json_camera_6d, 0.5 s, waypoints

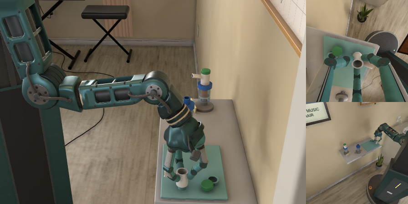R 76 178 1008, 1 87 49, -95 -15 28, 23, tips 0 -18 152, 18 10 152, -18 10 152. Base. Camera 702, -1 -87 -49
{"arm": {"position": [0.076, 0.178, 1.008], "rotation": [-0.317, 0.469, -0.824, -0.948, -0.150, 0.279], "gripper": 0.023, "thumb": [0.000, -0.018, 0.152], "index": [0.018, 0.010, 0.152], "middle": [-0.018, 0.010, 0.152]}, "base": [0.000, 0.000, 0.000]}

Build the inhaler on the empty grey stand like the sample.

{"arm": {"position": [0.082, 0.086, 1.041], "rotation": [-0.316, 0.496, -0.809, -0.948, -0.132, 0.289], "gripper": 0.008, "thumb": [0.000, 0.005, 0.139], "index": [-0.010, -0.006, 0.133], "middle": [0.010, -0.006, 0.133]}, "base": [0.000, 0.000, 0.000]}
